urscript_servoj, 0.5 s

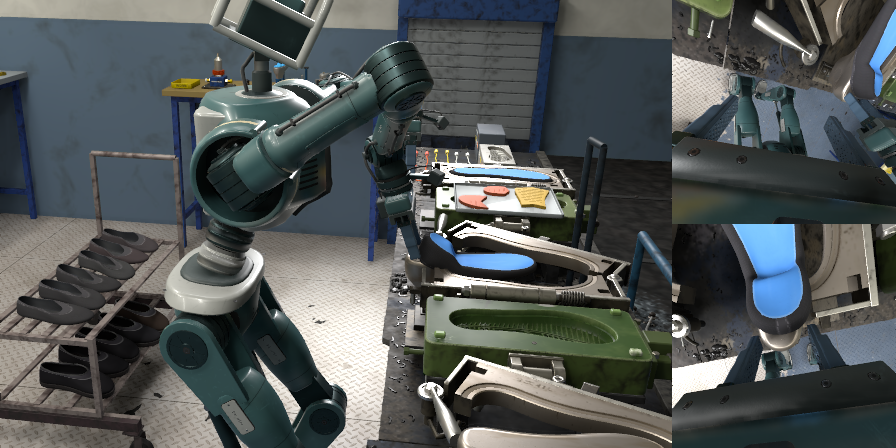R joints 127 8 -118 127 -91 59 -66, 338 -12 204, 33 1 -94, 1 -100 0, 58. L joints 89 85 -74 136 114 -79 61, 307 230 272, 6 -42 -91, 15 -89 42, 110. Torso joints 379. Base. Camera 359 -1322 743, -13 93 -36, 99 14 2
servoj([2.2209, 0.1447, -2.0593, 2.2193, -1.5808, 1.0331, -1.1476]) # right
rq_move(120) # right
servoj([1.5604, 1.4803, -1.2856, 2.3657, 1.9851, -1.3829, 1.0641]) # left
rq_move(0) # left
set_torso([0.379])
set_base([0.000, 0.000, 0.0000])

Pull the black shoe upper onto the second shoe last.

servoj([2.1681, 0.1911, -2.0461, 2.1200, -1.4022, 1.0461, -1.3639]) # right
rq_move(152) # right
servoj([1.5595, 1.4821, -1.2861, 2.3665, 1.9846, -1.3815, 1.0625]) # left
set_base([0.000, 0.000, 0.0001])
